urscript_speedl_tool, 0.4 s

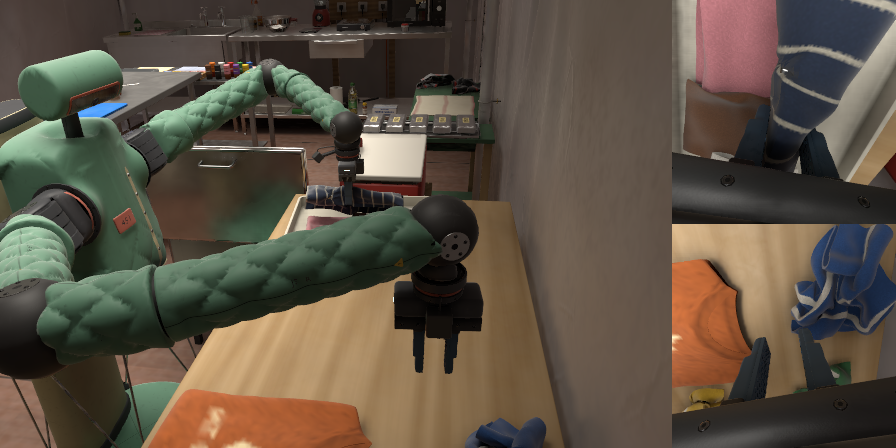R 113 524 588, -1 100 0, 100 1 -9, 29. L 9 650 1432, 0 100 0, 7 0 100, 28. Base. Camera 746, -2 46 89, 100 4 0

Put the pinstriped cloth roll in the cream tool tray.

speedl(in_tool([0.000, 0.000, 0.000, 0.00, 0.00, 0.00]), a=5) # right
rq_move(188) # right
speedl(in_tool([0.004, 0.048, 0.042, 0.00, 0.01, -0.08]), a=5) # left
rq_move(199) # left
set_base([0.000, 0.000, 0.000])
